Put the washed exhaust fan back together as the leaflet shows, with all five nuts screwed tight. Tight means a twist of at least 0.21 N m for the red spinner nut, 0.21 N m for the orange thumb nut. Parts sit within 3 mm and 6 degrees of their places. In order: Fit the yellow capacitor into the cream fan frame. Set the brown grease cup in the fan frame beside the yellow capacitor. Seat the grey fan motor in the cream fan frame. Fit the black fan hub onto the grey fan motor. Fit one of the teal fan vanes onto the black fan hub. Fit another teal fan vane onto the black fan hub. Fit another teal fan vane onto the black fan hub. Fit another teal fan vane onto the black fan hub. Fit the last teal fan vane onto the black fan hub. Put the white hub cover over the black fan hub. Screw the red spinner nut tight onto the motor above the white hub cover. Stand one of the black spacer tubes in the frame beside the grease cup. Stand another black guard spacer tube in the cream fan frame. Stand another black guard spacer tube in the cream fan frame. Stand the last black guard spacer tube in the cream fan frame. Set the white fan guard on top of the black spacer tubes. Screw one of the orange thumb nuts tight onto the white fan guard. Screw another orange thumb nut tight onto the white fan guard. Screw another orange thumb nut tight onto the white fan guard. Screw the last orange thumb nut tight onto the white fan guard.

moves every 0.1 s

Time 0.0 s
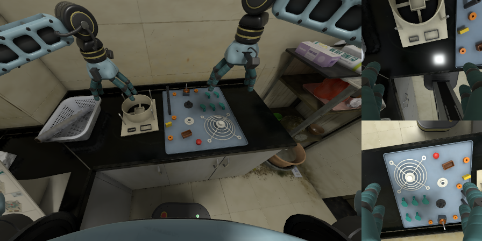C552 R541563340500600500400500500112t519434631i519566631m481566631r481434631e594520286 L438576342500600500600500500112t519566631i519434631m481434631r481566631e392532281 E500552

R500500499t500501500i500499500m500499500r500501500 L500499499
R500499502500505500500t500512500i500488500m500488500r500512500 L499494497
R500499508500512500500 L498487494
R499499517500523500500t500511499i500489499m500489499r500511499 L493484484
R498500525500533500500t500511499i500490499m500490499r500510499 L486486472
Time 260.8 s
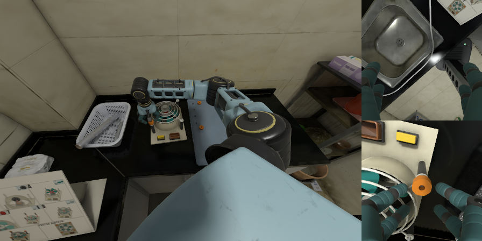C551 R457629357494599513410500456038t518473631i519527631m481526631r481474631e537574344 L401567189500600500566500575112t519566631i519434631m481434631r481566631e431548128 E452551

R494500494500435500500e507493502
R496500493500435500500e505493502
R498499492500435501500e504494502
R499499491500435501500e502496501
R501499491500435501500e499497501
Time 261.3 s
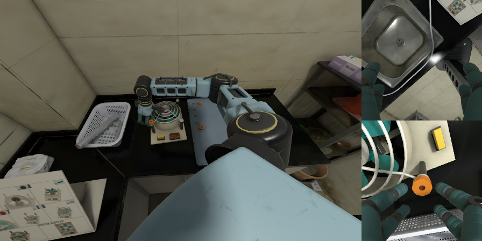C551 R455629354485599502488500401038t518473631i519527631m481526631r481474631e539571345 L401567189500600500566500575112t519566631i519434631m481434631r481566631e431548128 E452551

R502500491500434500500e496497501
R504501492500434500500
R505502492500436500500
R505503494500446500500
R505503496500458501500
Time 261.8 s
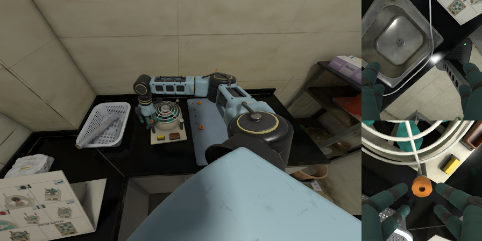C551 R456630351490599489574500433038t518473631i519527631m481526631r481474631e537570345 L401567189500600500566500575112t519566631i519434631m481434631r481566631e431548128 E452551

R503502497500475501500
R502501498
hold
R501500500
hold
Rt500505500i500495500m500494500r500506500
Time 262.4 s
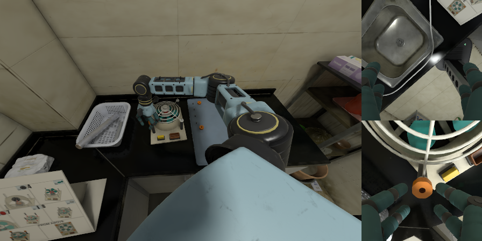C551 R457631350492599487587500451038t518473631i519527631m481526631r481474631e536571345 L401567189500600500566500575112t519566631i519434631m481434631r481566631e431548128 E452551

Rt500511500i500489500m500488500r500512500
Rt500511500i500489500
Rt500503499i500495499m500495499r500505499
Rt501508496i500484494m500486494r500514494
Rt501518492i500471486m500474486r500525486
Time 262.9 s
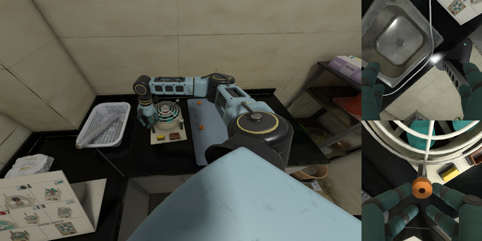C551 R457631350492599487587500451021t519482630i519519631m481510628r481490628e536571345 L401567189500600500566500575112t519566631i519434631m481434631r481566631e431548128 E452551

R501499500500501500500t500522489i500465480m500470481r500529481
R500499500500510500500t500521490m500479487r500521487
R499499501500523500500t500523489i500464479m500478486r500522486
R497499503501540500500r500522487
R495499505500554500500
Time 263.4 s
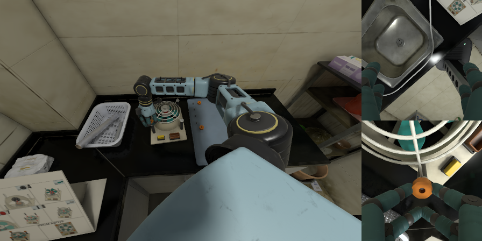C551 R456631351489599490567500426019t519483629i519518630m481505626r481495626e537571345 L401567189500600500566500575112t519566631i519434631m481434631r481566631e431548127 E452551

R496499507500562500500
R497499508500564500500e502500500
R499499509500565500500e501500500
R500499509500565500500
R502499509500566500500
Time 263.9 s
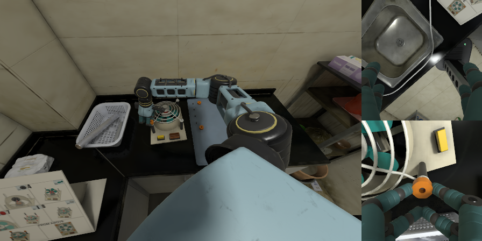C551 R454631355486599503476500403019t519483629i519518630m481505626r481495626e538572344 L401567189500600500566500575112t519566631i519434631m481434631r481566631e430548128 E452551

R504499509500565500500
R506499508500565500500
R507499507500565500500
R508499505500566500500e493503499
R509499504501566500500
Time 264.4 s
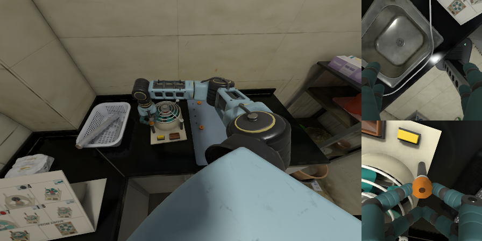C551 R457631358495599513406500467019t519483629i519518630m481505626r481495626e537574344 L401567189500600500566500575112t519566631i519434631m481434631r481566631e430548128 E452551

R509499502501566500500
R510499501500566500500
R510499499500566500500
R509499497500566500500
R508499495500565499500e491506497
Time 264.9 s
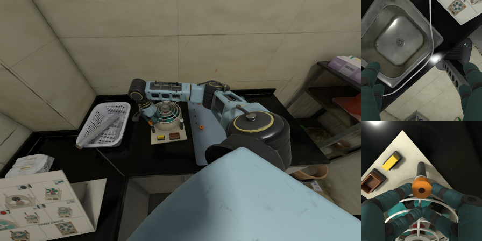C551 R462631357509599512421500561019t519483630i519518630m481505626r481495626e533577343 L401568189500600500566500575112t519566631i519434631m481434631r481566631e430548128 E452551

R507499494500565500500e492506497
R506499493500566500500e493507497
R505499492500566500500t499523490i501465480e495509496
R503499491500566500500i501465480e495509496
R501499491499566500500i501465480
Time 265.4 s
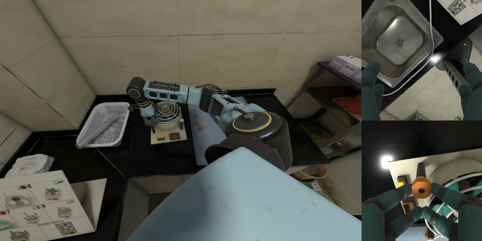C551 R463631353515599499508500600019t518482630i519518630m481505626r481495626e531580341 L401567189500600500566500575112t519566631i519434631m481434631r481566631e431548128 E452551

R499499491499566500500i501465480
R498499492499565500500i501465480
R495499492500565500500i501465480
R493499493500564500500i501465480
R494499495500555500500i501465480
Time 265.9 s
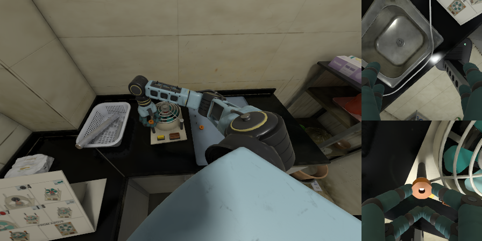C551 R461631350507599487587500549019t518483630i519518631m481505626r481495626e530585338 L401567189500600500566500575112t519566631i519434631m481434631r481566631e431548127 E452551

R496499498500542500500t501523489i501464479e502505497
R498499499500525500500i501464479e502501499
Ri501465479
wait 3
Rt500512496i501481492m500488494r500511494
Rt500499500i500499500m500501500r500501500
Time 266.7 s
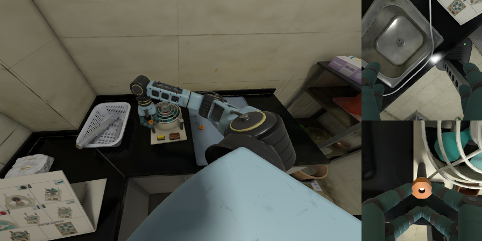C551 R460631349503599485598500521020t518482630i519518631m481506627r481495626e531587337 L401568189500600500566500575112t519566631i519434631m481434631r481566631e431548128 E452551

Rt500498500i500502500m500502500r500498500
Rt500496500i500504500m500504500r500496500
Rt500492500i500507500m500512502r500487502
Rt500492501i500508500m500514503r500485503
Rt500496501i500504500m500513503r500486503
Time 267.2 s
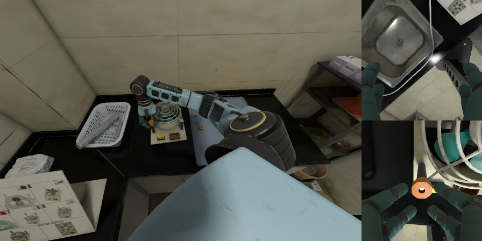C551 R460631349503599485598500521037t518473631i519526631m481518629r481482629e531587338 L401568189500600500566500575112t519566631i519434631m481434631r481566631e431548128 E452551

Rm500509502r500490502
R502499500500494500500m500506501
R503498501500484500500m500504501r500496501
R505496502500469500500
R506495503500453500500
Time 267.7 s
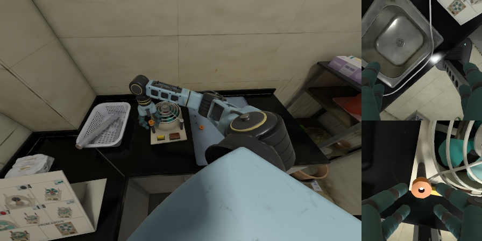C551 R461630350507599486590500544038t518473631i519527631m481526631r481474631e531586338 L401568189500600500566500575112t519566631i519434631m481434631r481566631e431548128 E452551

R507496505500442500500
R507498506500437500500
R506499507500436500500
R504499507500435500500
R502499508500435500500e502488506
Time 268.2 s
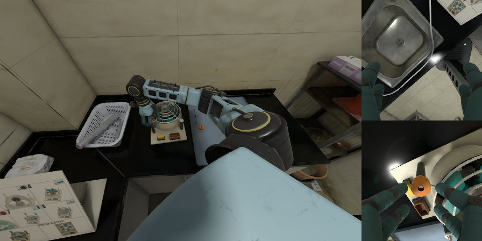C551 R463630353515599498516500599038t518473631i519527631m481526631r481474631e530582340 L401568189500600500566500575112t519566631i519434631m481434631r481566631e431548128 E452551

R501499508500435500500e503488506
R500499508500435500500e505488506
R498499507500435500500
R496499507500435500500
R495500506500435500500
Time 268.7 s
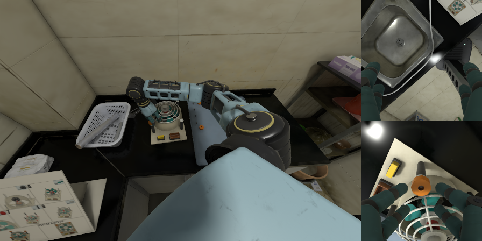C551 R462629356511599510433500574038t518473631i519527631m481526631r481474631e532577342 L401567189500600500566500575112t519566631i519434631m481434631r481566631e431548128 E452551

R494500505500435500500
R493499503500435500500
R493499501500436500500
R492499499500436500500
R493500498500435500500e508491503
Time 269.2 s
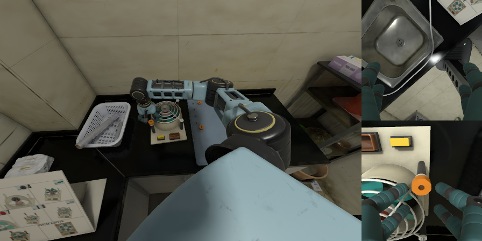C551 R458629358497599514403500476038t518473631i519527631m481526631r481474631e536575344 L401567189500600500566500575112t519566631i519434631m481434631r481566631e431548128 E452551

R493500497500435500500
R494499495500435500500
R495499493500435500500
R496499492500435501500
R498499492500435501500
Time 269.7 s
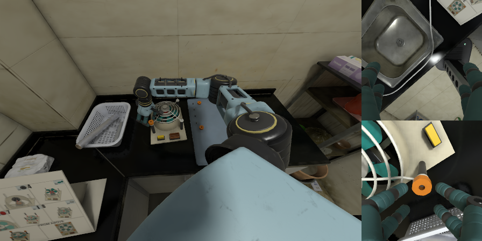C551 R455630355486599505467500406038t518473631i519527631m481526631r481474631e538572344 L401567189500600500566500575112t519566631i519434631m481434631r481566631e431548128 E452551

R500499492500435500500
R502500491500435500500
R503501491500435500500
R504502492500435500500
R505503493500441500500e494497501
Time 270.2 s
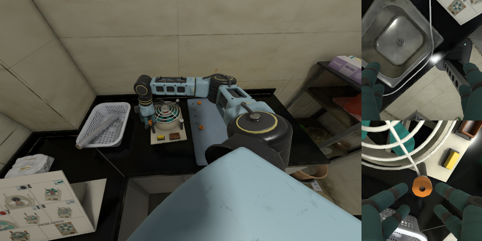C551 R455630351489599491560500420038t518473631i519527631m481526631r481474631e538571345 L401567189500600500566500575112t519566631i519434631m481434631r481566631e431548128 E452551

R505503495500452501500
R504502496500467501500
R503501498500482500500
hold
R501500500
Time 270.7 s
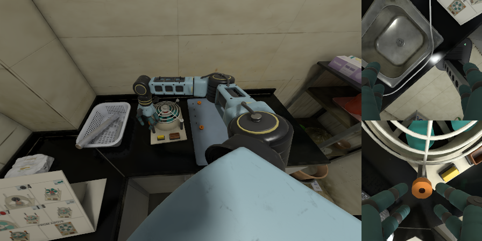C551 R457631350493599487586500449038t518473631i519527631m481526631r481474631e536571345 L401567189500600500566500575112t519566631i519434631m481434631r481566631e431548128 E452551

hold
hold
Rt500512500i500488500m500488500r500512500
hold
Rt500503500i500497500m500497500r500503500
Rt500507497i500488496m500489496r500511496
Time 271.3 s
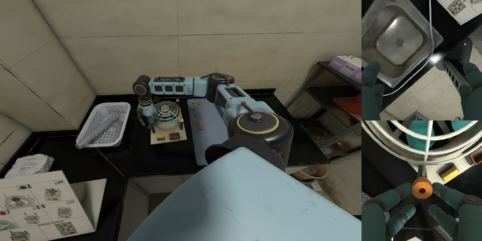C551 R457631350493599487586500449024t518481632i519521632m481518631r481482631e536571345 L401567189500600500566500575112t519566631i519434631m481434631r481566631e431548128 E452551

Rt500516492i500475488m500477489r500522489
Rt500524488i500464480m500467481r500532481
R500499500500506501500i500465480m500476485r500524485
R500499500500516501500t500524489i500463479m500478486r500522486
R498499501500532500500
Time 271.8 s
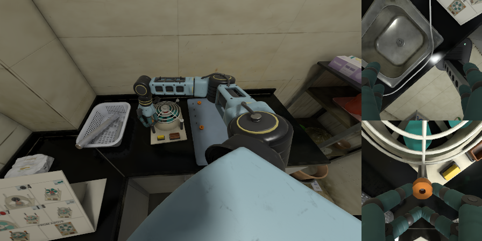C551 R456631350491599487582500443019t518483630i519519631m481505626r481495626e537571345 L401567189500600500566500575112t519566631i519434631m481434631r481566631e431548127 E452551

R496499503500547500500
R495499506500558500500
R496499507500563500500
R498499508500565500500t501523489i500464480m500479487r500521487e502500500
R499499509500565500500
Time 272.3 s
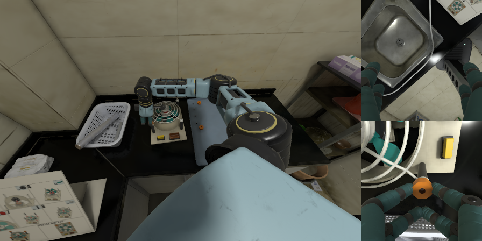C551 R454631354486599499503500400019t519483630i519519631m481505626r481495626e538572344 L401567189500600500566500575112t519566631i519434631m481434631r481566631e430548127 E452551

R501499509500565500500
R503499509501565500500t500522490i500465481m500480488r500520488
R505499508501565500500
R506499507501566500500
R507499506500565500500
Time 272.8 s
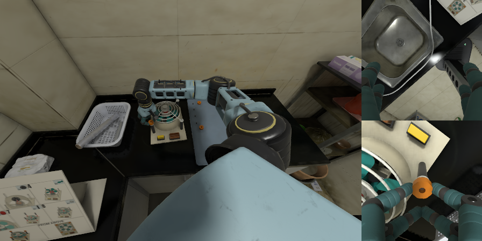C551 R456631357492599512418500442019t519483630i519518631m481505627r481494626e537573344 L401567189500600500566500575112t519566631i519434631m481434631r481566631e430548128 E452551

R508499505500565500500t499521490i500466481m500481488r500519488e492504499
R509499503500565500500e491503499
R509499501501566500500
R509499500501566500500
R509499498500566500500
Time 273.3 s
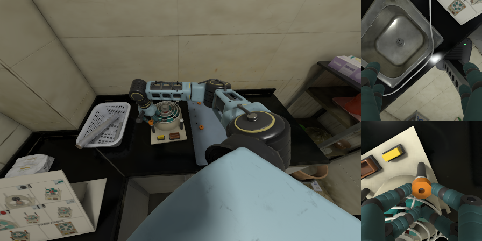C551 R460631358505599514407500536019t518482630i519518630m481505627r481494626e534576343 L401567189500600500566500575112t519566631i519434631m481434631r481566631e430548128 E452551

R509499497500565500500
R508499495500565500500t500523490m500480487r500520487
R507499494500565500500
R505499493500566500500e494507496
R503499492500566500500e494507496
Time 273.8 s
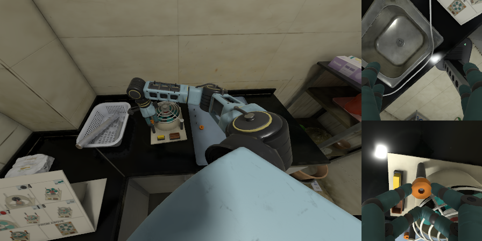C551 R463631355514599503479500598019t518482630i519518630m481505627r481494626e531580341 L401568189500600500566500575112t519566631i519434631m481434631r481566631e431548128 E452551

R502499491500566499500e496507496
R500499491500565500500
R499499492500565500500
R496499492500565500500
R494499493500566500500
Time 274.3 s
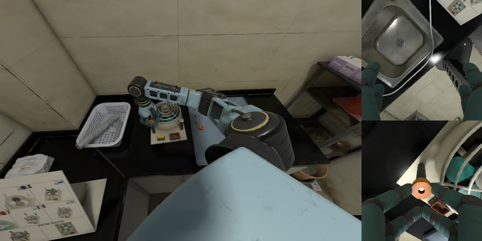C551 R462631351511599490570500571019t518482630i519518631m481505627r481494626e530584339 L401568189500600500566500575112t519566631i519434631m481434631r481566631e431548127 E452551

R494499495500560500500
R495499497500549500500
R497499499500533500500m500481487r500519488e503503499
R499499499500518500500
R500499500
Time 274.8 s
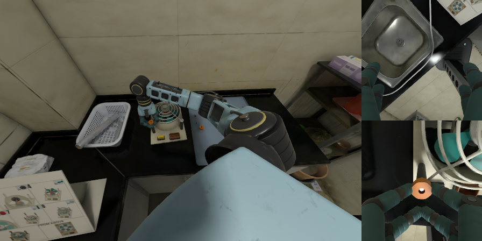C551 R460631350503599485598500521019t518482630i519518631m481505627r481494626e531587338 L401567189500600500566500575112t519566631i519434631m481434631r481566631e431548128 E452551

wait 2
Rt500517494i500474488m500486492r500515492
Rt500506498i500491497m500495497r500505497
Rt500499500i500501500m500501500r500499500
Rt500497500i500503500m500503500r500497500
Rt500495500i500504500m500504500r500495500
Rt500491500i500508500m500514503r500487503
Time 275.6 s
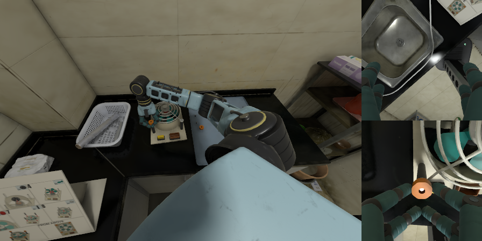C551 R460631350503599485598500520026t518479631i519521631m481508627r481491627e531587338 L401567189500600500566500575112t519566631i519434631m481434631r481566631e430548128 E452551

Rt501494500i500506500m500516503r500485503
Rt501498500i500503500m500514503r500487503
Rm500509502r500492502
Rr500495501
R501499500500498500500
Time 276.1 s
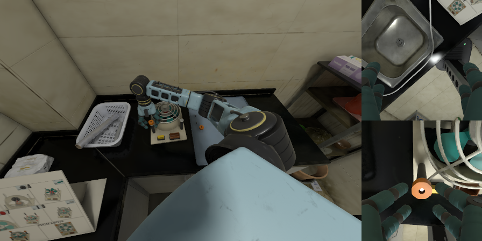C551 R460631350503599485598500520037t519474631i519527631m481524631r481476630e531587338 L401567189500600500566500575112t519566631i519434631m481434631r481566631e431548128 E452551

R503498500500489500500
R504497501500476501500m500501500
R506496502500460501500
R507495503500447500500
R507496505500439500500
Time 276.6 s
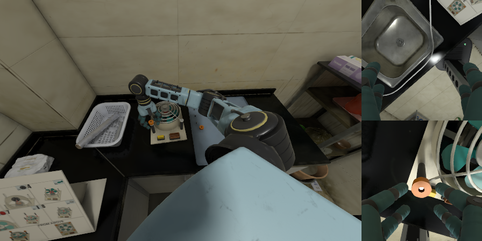C551 R461630350509599488581500558037t519474631i519527631m481526631r481474631e530585339 L401567189500600500566500575112t519566631i519434631m481434631r481566631e430548128 E452551

R506498506500436500500
R505499507500435500500
R503499508500435500500e500488506
R502499509500435500500e502487506
R500499509500436500500
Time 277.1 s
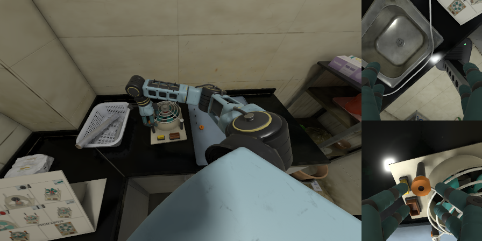C551 R463630354515599501497500600037t519474631i519527631m481526631r481474631e530580341 L401567189500600500566500575112t519566631i519434631m481434631r481566631e431548128 E452551

R498500508500435500500
R497500507500435500500
R496499506500435500500
R494499505500435500500
R494500504500435500500
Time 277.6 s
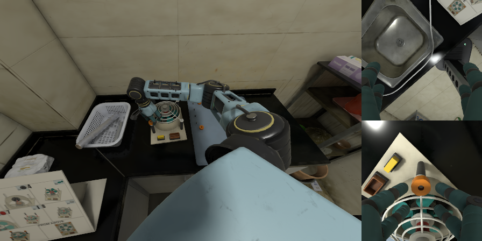C551 R461630357508599513415500552037t519474631i519527631m481526631r481474631e533577343 L401567189500600500566500575112t519566631i519434631m481434631r481566631e431548128 E452551

R492499502500435500500
R493500500500436500500e509490504
R492499499500436500500
R493499497500435500500
R494499495500435500500
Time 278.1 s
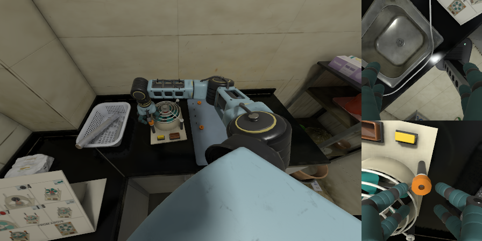C551 R457630358494599514409500458037t519474631i519527631m481526631r481474631e536573344 L401567189500600500566500575112t519566631i519434631m481434631r481566631e430548128 E452551

R495499494500435501500
R496500493500435501500
R497501492500435500500
R499503492500437500500
R500503493500446500500
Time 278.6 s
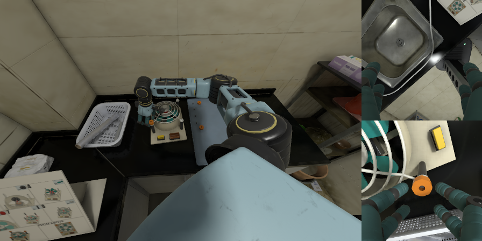C551 R454630354485599502485500401037t519474631i519527631m481526631r481474631e539572344 L401567189500600500566500575112t519566631i519434631m481434631r481566631e430548128 E452551

R501503495500458500500
R501502497500475500500
R501501498
hold
hold
